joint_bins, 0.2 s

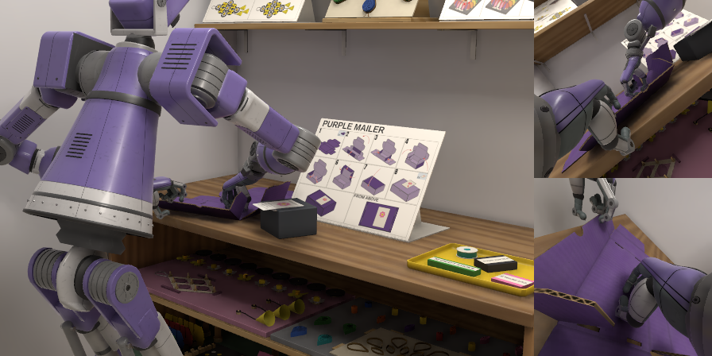R joints 75 22 -75 77 77 -47 -40, 504 36 -4, 9 2 -100, 13 99 3, 1, tips 18 36 104, 19 60 105, 7 44 70, -10 41 63. L joints 5 58 -36 124 124 23 -86, 376 155 21, 52 -25 -82, -74 35 -57, 26, tips 17 -19 107, 16 -75 107, 7 -43 74, -10 -41 66. Torso joints 467. Base. Camera -1252 -1174 524, 83 52 -19, 53 -85 0

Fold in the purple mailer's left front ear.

128 128 128 128 128 128 128 9 128 128 128 128 128 128 128 128 128 128 128 128 148 135 124 118 133 96 131 67 128 128 128 128 128 128 128 128 128 128 128 128 128 128 128 128
